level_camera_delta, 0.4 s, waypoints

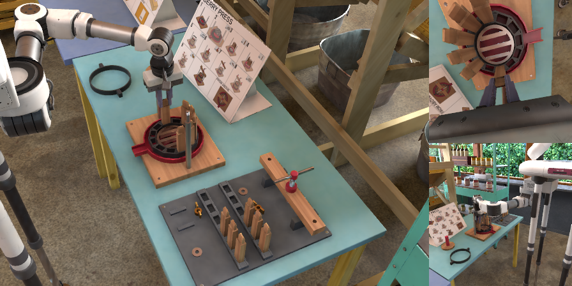R -129 1008 1124, 0 100 0, -91 0 -42, 19. Base. Camera 1135, 2 73 69, 100 -3 0

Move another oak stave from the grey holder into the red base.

R500490500500500500509 B499500500
